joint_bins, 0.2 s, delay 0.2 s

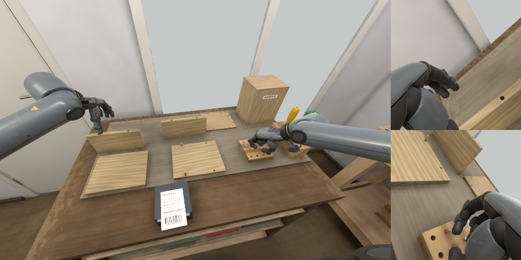R joints 18 104 -38 123 98 -29 -9, 495 -345 82, 0 1 -100, 81 59 1, 7, tips 17 29 107, 25 63 109, 6 44 75, -13 40 66. L joints 44 77 -38 113 62 -68 44, 622 289 207, 0 0 -100, -100 5 0, 85, tips 17 4 124, 28 -97 125, 6 -98 124, -17 -97 121. Torso joints 635. Base. Head -8 43. Camera 132 -11 575, 73 -10 -68, -14 -99 0

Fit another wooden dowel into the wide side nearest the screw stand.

126 122 125 123 124 129 126 19 128 128 128 128 128 128 128 128 128 128 128 128 128 128 128 128 128 128 128 225 128 128 128 128 128 128 128 128 128 128 128 128 128 128 128 128 128 128
